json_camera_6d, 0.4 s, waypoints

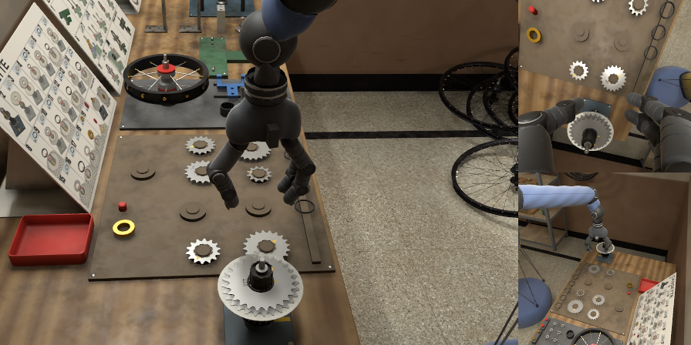R 1 33 869, -4 79 61, 95 -15 26, 70, tips 0 -47 175, 15 46 177, -15 46 177. Base. Camera 728, 4 -78 -62
{"arm": {"position": [0.001, 0.033, 0.869], "rotation": [-0.294, -0.594, 0.749, 0.955, -0.150, 0.256], "gripper": 0.070, "thumb": [0.000, -0.047, 0.175], "index": [0.015, 0.046, 0.177], "middle": [-0.015, 0.046, 0.177]}, "base": [0.000, 0.000, 0.000]}

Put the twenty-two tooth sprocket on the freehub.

{"arm": {"position": [-0.004, -0.036, 1.018], "rotation": [-0.335, -0.598, 0.729, 0.941, -0.173, 0.291], "gripper": 0.070, "thumb": [0.000, -0.048, 0.175], "index": [0.015, 0.045, 0.177], "middle": [-0.015, 0.046, 0.177]}, "base": [0.000, 0.000, 0.000]}
